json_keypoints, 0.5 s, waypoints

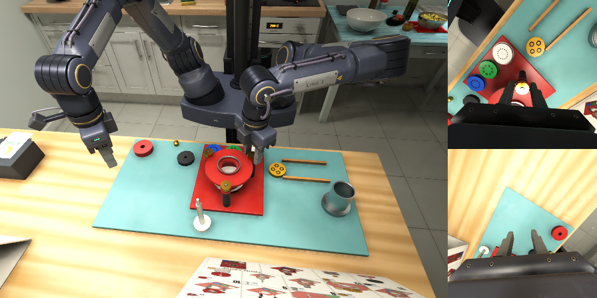R 548 -283 1042, 0 0 -100, -81 -58 0, 37. L 451 70 975, 0 0 -100, 76 65 0, 33. Base. Camera 912 59 1495, -67 -10 -73, -12 99 -3
{"right": {"points": [548.4, -282.7, 1162.1, 571.6, -266.2, 1042.1, 525.3, -299.6, 1042.1]}, "left": {"points": [451.2, 69.6, 1095.4, 471.2, 87.1, 975.3, 431.0, 52.3, 975.4]}, "base": [0.0, 0.0, 0.000]}

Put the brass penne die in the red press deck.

{"right": {"points": [548.5, -282.3, 1162.2, 571.6, -265.9, 1042.2, 525.3, -299.3, 1042.3]}, "left": {"points": [451.1, 70.9, 1108.7, 470.8, 91.2, 988.7, 430.7, 50.6, 988.8]}, "base": [-0.1, -0.1, 0.000]}
